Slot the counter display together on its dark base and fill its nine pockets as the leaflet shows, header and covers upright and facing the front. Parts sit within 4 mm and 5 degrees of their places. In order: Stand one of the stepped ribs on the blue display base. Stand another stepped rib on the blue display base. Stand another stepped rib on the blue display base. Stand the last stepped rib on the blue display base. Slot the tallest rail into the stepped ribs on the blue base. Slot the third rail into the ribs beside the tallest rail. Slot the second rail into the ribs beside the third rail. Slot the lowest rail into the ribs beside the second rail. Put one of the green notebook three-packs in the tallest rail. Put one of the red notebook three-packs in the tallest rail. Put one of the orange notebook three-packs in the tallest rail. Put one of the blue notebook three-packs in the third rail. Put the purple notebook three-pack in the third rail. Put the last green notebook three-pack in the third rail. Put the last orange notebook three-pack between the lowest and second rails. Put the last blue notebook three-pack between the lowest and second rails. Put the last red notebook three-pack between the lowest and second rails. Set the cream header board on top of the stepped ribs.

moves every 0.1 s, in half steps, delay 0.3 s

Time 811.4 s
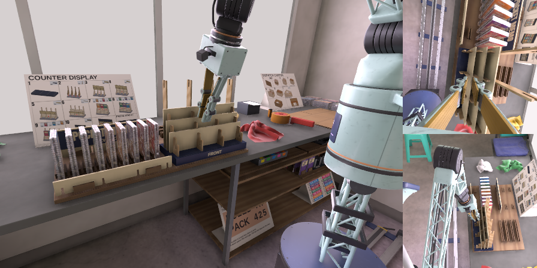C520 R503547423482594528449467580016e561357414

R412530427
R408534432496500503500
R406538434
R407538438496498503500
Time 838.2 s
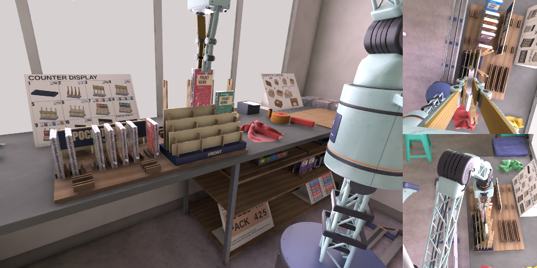C520 R504507438497600501443497582015e585335441

hold
hold
R498504502
R499510504
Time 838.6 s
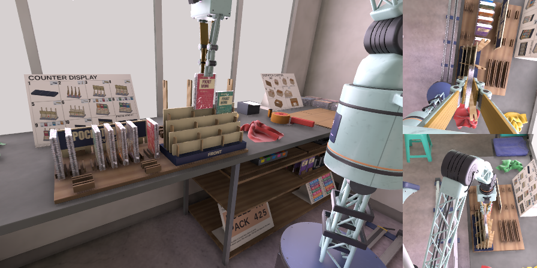C520 R505511443498600502446498584015e583336444

R499518504
R499524504
R498528502
R498530502
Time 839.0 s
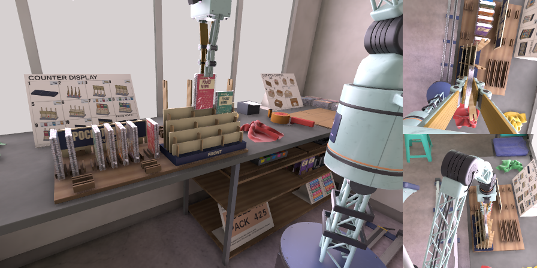C520 R505511443498600502446497584015e582337443

R500534500
R500538500500500500500
R500540500
R500536500
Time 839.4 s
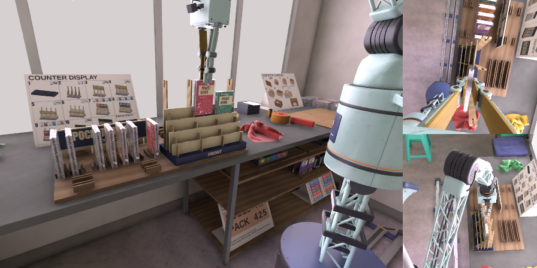C520 R505517444499600502446497584015e578339444

R502528500
R502518500
R500508500498500500500
hold
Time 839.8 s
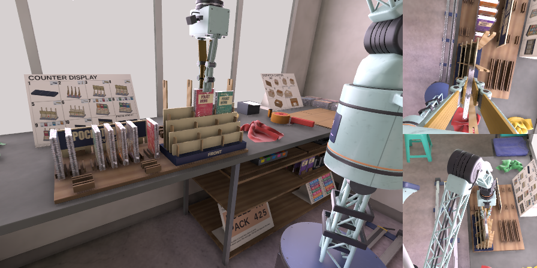C520 R504525443499600502446497584015e572343443

hold
hold
R500502500500500500505
hold
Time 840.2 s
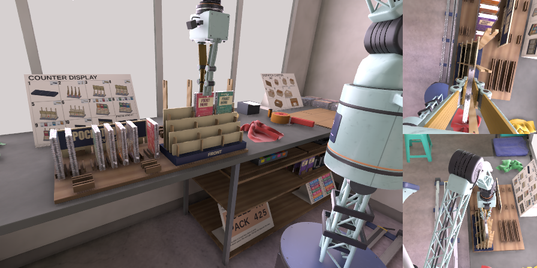C520 R505528444499600502446498584015e571345444

hold
hold
hold
hold
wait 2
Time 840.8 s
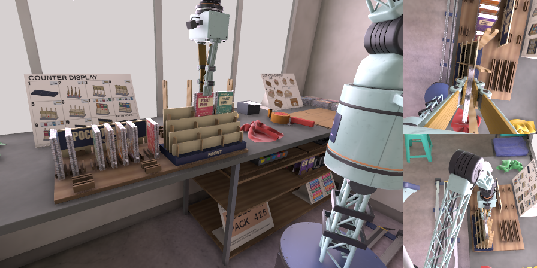C520 R505528444499600501446498584015e571345444

R500498500
R500488500
R500476500
R501448496500494500503
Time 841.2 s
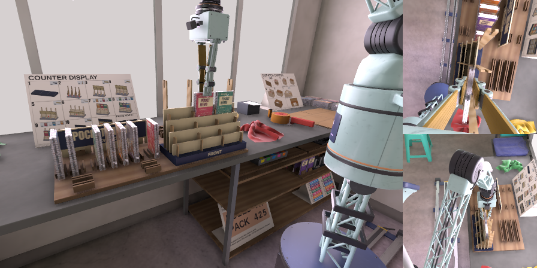C520 R505528444499600501446498584020e570345444

R499428490500488500500
R493424481500476498500
R484436472500468498500
R471452466500462498500
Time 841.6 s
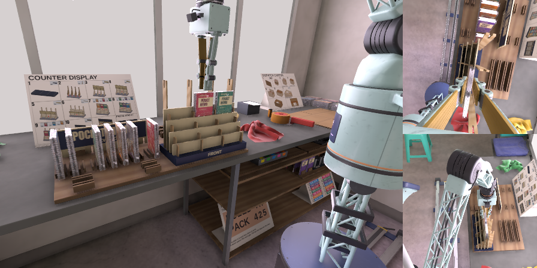C520 R505520443499600501443498582022e574342444

R466464458500462498500
R456480455500462498500
R447492453500462498500
R439502450500460500500
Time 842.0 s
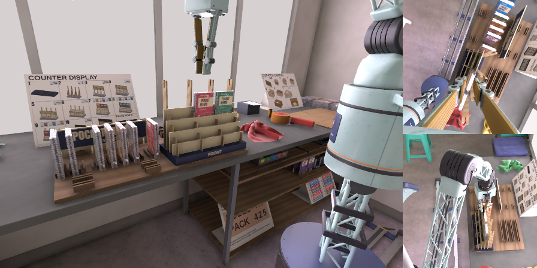C520 R501507437499600501426498567023e582337442

R433510450498462500500
R427520449498462500500
R421528450498462502500
R419536450498462502500
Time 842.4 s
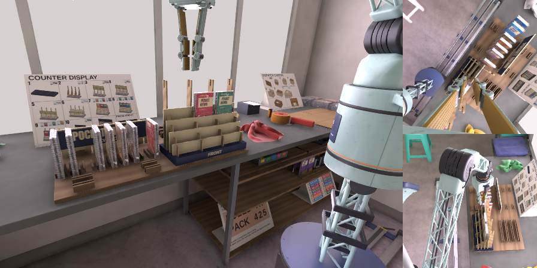C520 R490506427500600502410499544023e577340436

R417542453498462502500
R414550457498462502500
R414554461497462504500
R413558465497462504500
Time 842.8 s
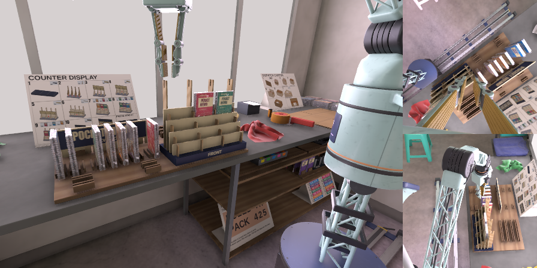C520 R474512416501600501402501518023e565350430

R411560470499462504500
R412564475499462504500
R415566483497462506500
R418566493497462506500
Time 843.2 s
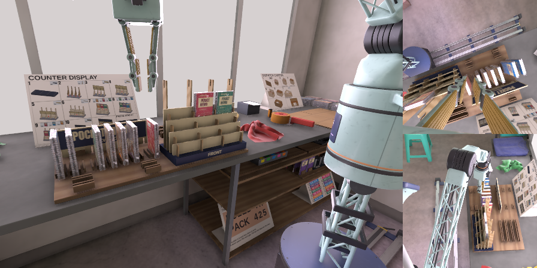C520 R456522409502600501400502490023e549365425

R423564498499464506500
R434558505499466506500
R447548511499472506500
R463532513499480504500
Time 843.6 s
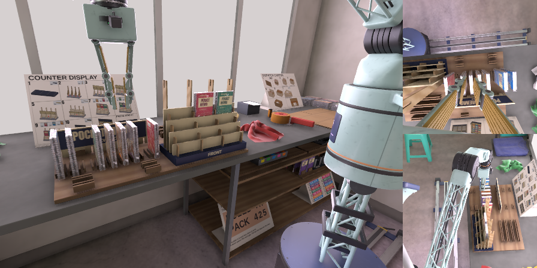C520 R439535405502600501407502463023e535383422

R477520509499488504500
hold
R496502503
hold
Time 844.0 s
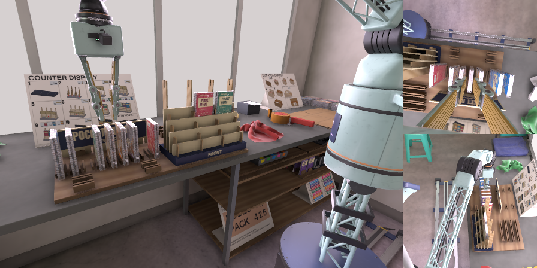C520 R429544407502600501415502447023e527397423

hold
R500508500
R500516500
R500528500
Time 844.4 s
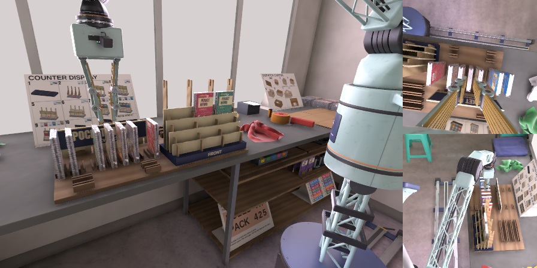C520 R428545407500600500416500446023e526397423

R500532500
R502528500
R500520500
hold
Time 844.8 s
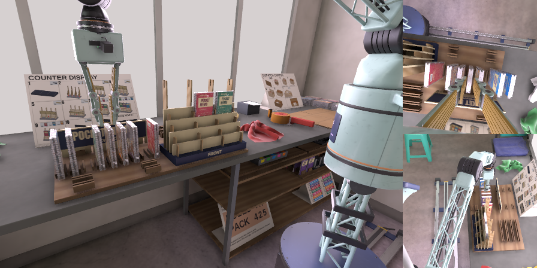C520 R428548407500600500416500446023e526399423

R500502500
R500500500500500502490
hold
R500500500
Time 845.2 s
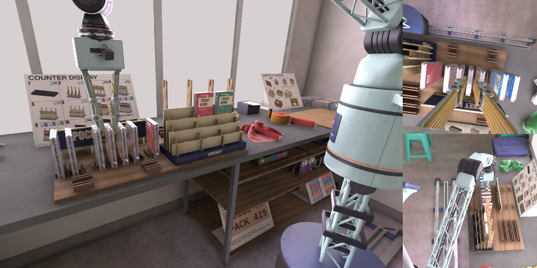C520 R428552407500600500416500446023e524401423

hold
hold
hold
R500496500500500500497
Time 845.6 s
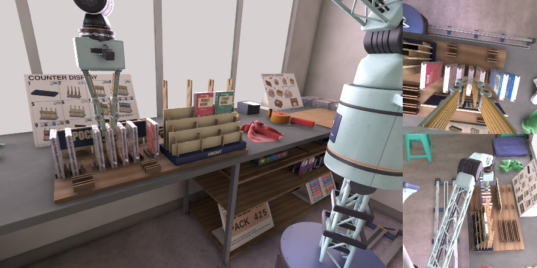C520 R428552407499600500416500446015e525401423

R500476500
R500450500
R500418500
R500396500
R500384500
R502386500500504498500
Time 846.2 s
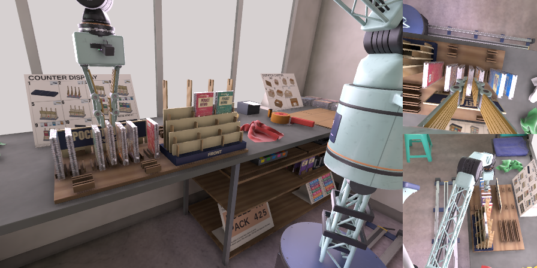C520 R428548407499600500416499446015e526398423

R507402495500516498500
R515420492500530498500
R523432489500538498500
R529444490500540498500
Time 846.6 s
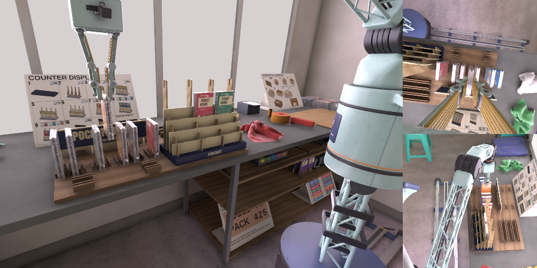C520 R428525407499600500415499447015e533386424

R537454491500540498500
R541464492500538500500
R546470496500538500500
R548476500500540498500
